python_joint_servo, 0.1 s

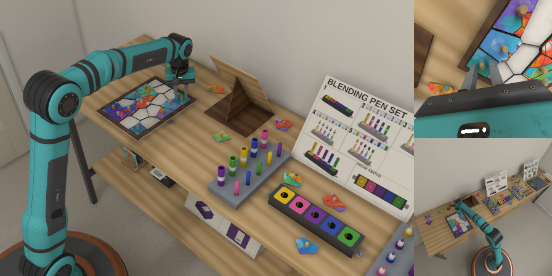R joints -40 16 92 0 72 -41, 632 475 29, 0 0 -100, -99 16 0, 27. Base. Camera 370 -842 1092, 19 69 -69, 96 -27 -1
arm.servo_j([-0.693, 0.272, 1.609, 0.002, 1.254, -0.721])
arm.gripper.move(0.027)
base.move(0.000, 0.000, 0.000)

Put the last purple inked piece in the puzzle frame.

arm.servo_j([-0.694, 0.268, 1.592, 0.002, 1.274, -0.719])
